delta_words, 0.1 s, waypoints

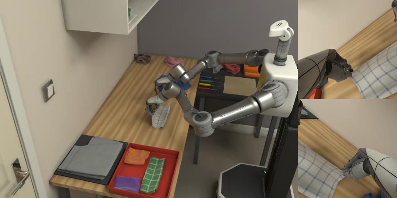R 80 1089 1811, -5 100 1, -97 -6 24, 0, tips 18 49 134, 28 55 136, 7 56 136, -11 51 131. L 25 1090 1590, -5 100 1, 97 5 -25, 0, tips 18 -48 134, 28 -56 136, 7 -55 135, -11 -51 132. Base. Camera 1195, 0 53 85, 100 0 0

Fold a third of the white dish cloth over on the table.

R right 14 down 10 near 4 tipaway 1 tipleft 6 open 1t503527487i493480491m499491495r500501500 L right 14 down 5 near 3 tipaway 1 tipleft 6t503473488i493517492m499509495 B500499500
